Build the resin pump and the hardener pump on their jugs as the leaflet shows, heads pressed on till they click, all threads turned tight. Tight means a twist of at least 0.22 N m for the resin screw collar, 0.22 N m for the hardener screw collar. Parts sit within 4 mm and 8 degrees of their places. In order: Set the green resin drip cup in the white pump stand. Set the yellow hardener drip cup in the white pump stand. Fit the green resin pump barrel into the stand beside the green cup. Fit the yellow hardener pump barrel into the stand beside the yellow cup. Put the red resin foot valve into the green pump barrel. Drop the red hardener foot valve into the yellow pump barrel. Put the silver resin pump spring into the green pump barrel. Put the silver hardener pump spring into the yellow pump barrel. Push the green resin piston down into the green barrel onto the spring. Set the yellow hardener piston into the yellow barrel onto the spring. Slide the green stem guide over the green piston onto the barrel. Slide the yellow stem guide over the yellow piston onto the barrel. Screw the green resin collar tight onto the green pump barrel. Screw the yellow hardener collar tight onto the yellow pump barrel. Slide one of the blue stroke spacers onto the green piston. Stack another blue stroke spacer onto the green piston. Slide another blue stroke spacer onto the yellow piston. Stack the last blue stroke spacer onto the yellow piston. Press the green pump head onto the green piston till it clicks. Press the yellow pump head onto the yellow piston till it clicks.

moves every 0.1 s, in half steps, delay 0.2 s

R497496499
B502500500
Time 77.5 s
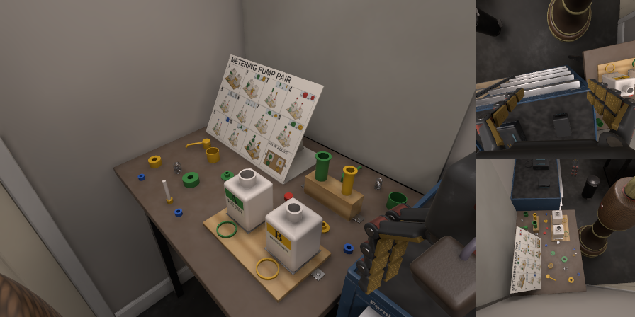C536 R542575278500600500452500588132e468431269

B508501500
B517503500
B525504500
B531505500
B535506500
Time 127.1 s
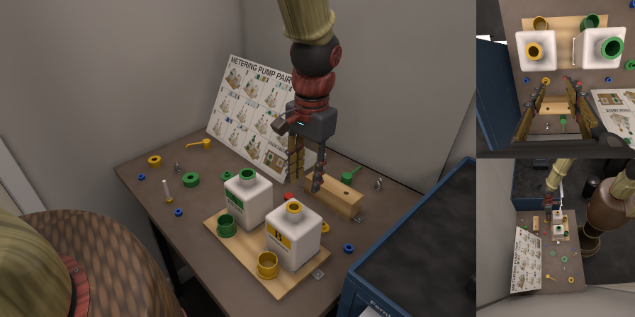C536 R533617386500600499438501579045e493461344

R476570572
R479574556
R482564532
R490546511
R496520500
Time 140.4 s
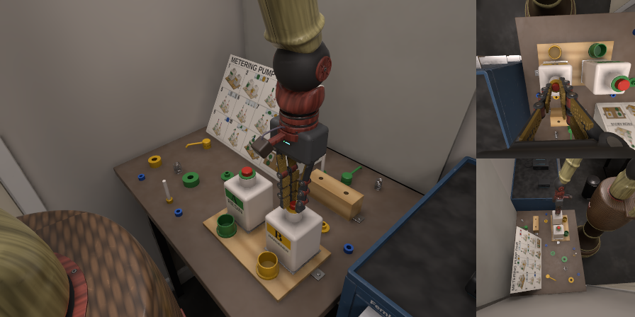C536 R524611361500600500438500579016e488448328

R498500497
hold
hold
hold
hold
hold
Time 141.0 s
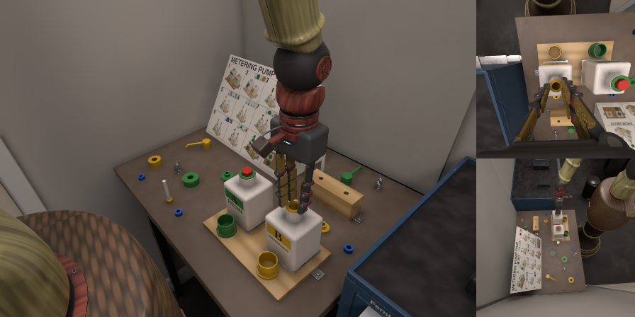C536 R524611361500600500438500579030e488448328

hold
hold
R495480496500500500513
R487462501
R459450514
R428458524
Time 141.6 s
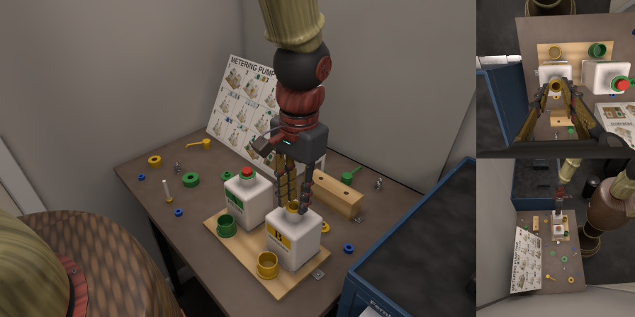C536 R523609361500600500438500579030e486446327

R405480534
R401502541
R402520547
R407526551
R408530553
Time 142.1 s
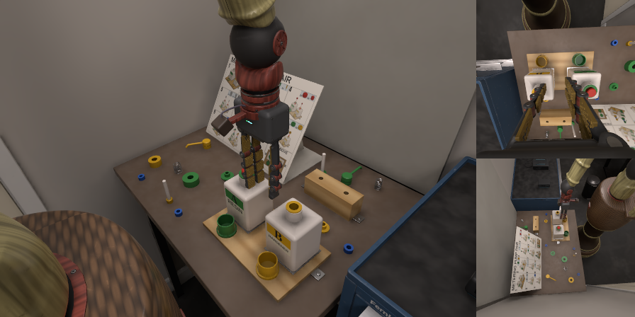C536 R504604370501600500438501579043e473442331

R410532556
R413532562
R416532565
R419532570
R424534574
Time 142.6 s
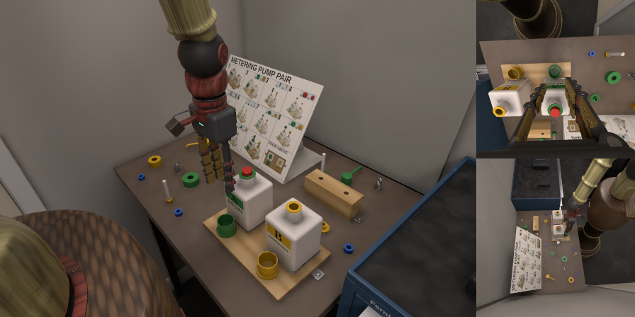C536 R482612384501600499438501579043e463449344

R427534579
R431532581
R435532584
R439532588
R443532590
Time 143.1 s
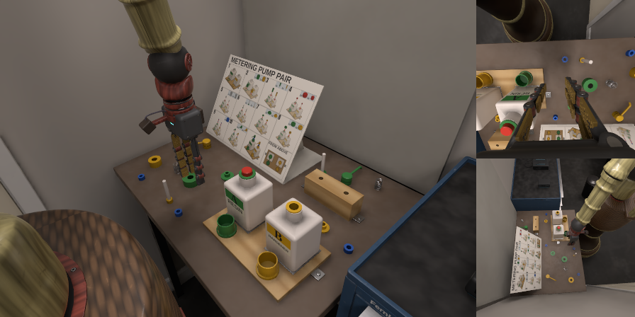C536 R463621404501600499438501579043e452459358

R446530595
R451530595
R454530595
R460528594
R467526587
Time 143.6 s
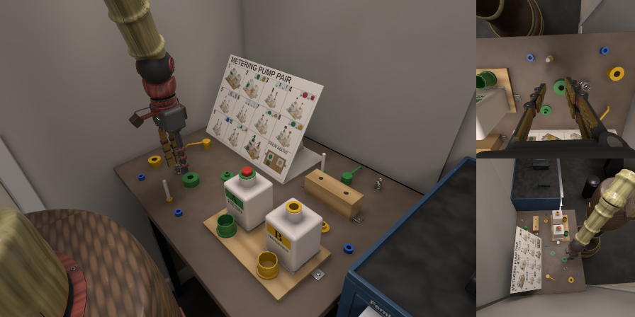C536 R450629428500600499438501579043e444473371

R476518567
R486510545
R492502521
hold
hold
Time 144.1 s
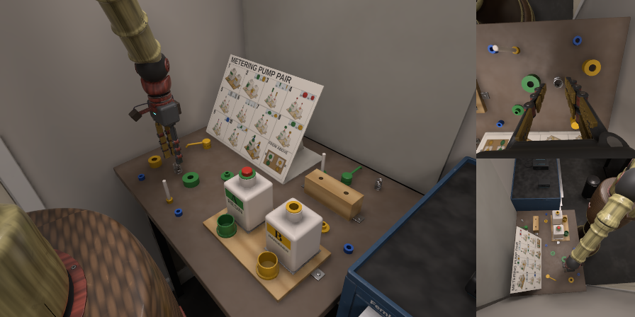C536 R443635445500600499438501579043e441484378

hold
hold
R501510497
R501522497
R500532496
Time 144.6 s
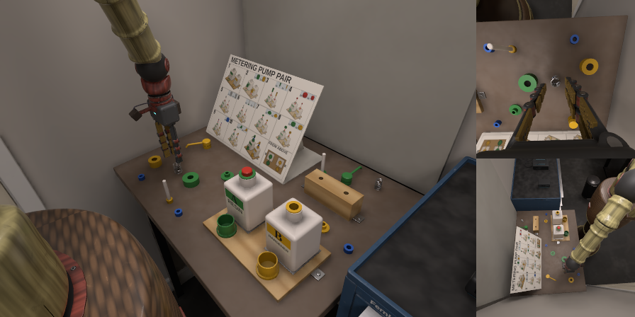C536 R443635446500600500438500579043e441484379

R499528498502500499478
R500524496
R501518497
R501510497
hold
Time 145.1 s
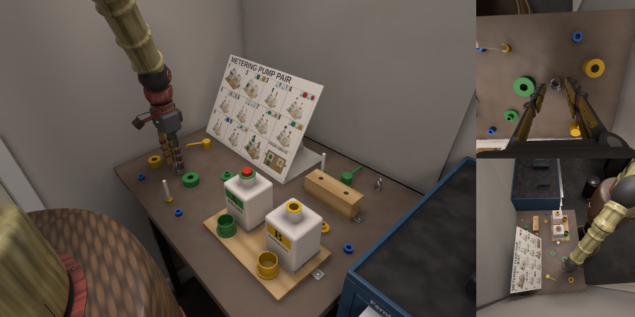C536 R443643446500600500438500579041e441490380

hold
hold
hold
R498496497500500500496
hold
hold
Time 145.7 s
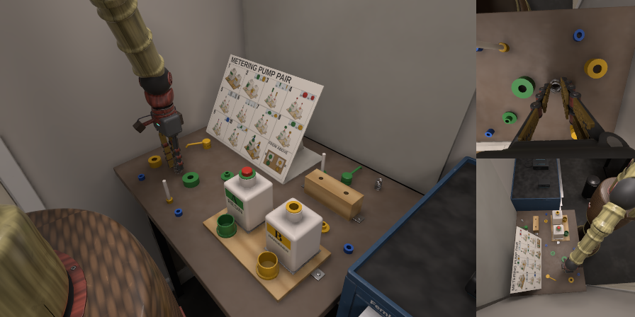C536 R443644445500600500438500579024e441491381

hold
R502476496
R508454490
R526436474
R545434451
R561434436
R568436431
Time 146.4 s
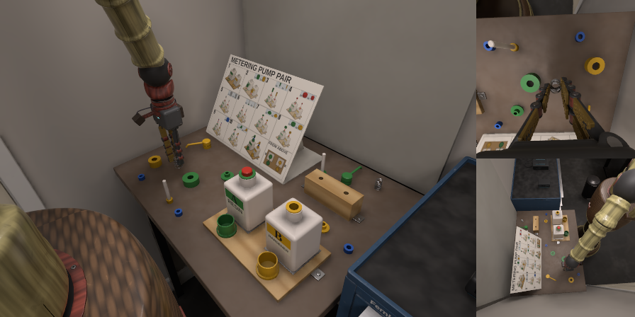C536 R448634441500600501438500579024e444480376

R570440430
R569440433
R570442430
R568442429
R570440430
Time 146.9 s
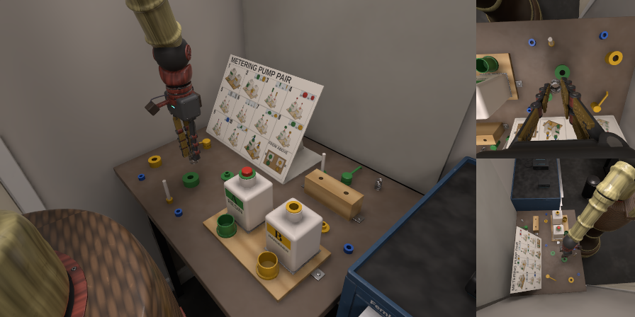C536 R465620424500600501438499579024e454464364

R570440430
R571442429
R571442429
R570440430
R570442430
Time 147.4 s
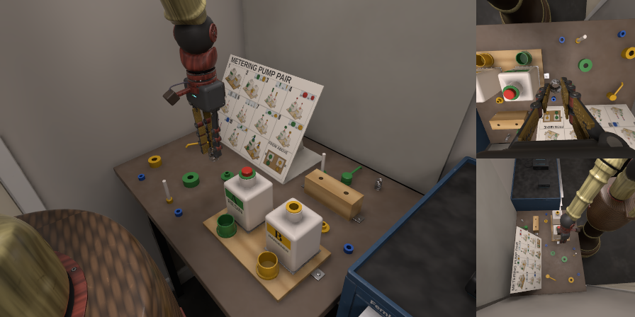C536 R483606407500600501438499579024e462450349

R570454430
R566468435
R547494454
R526514474
R510518489
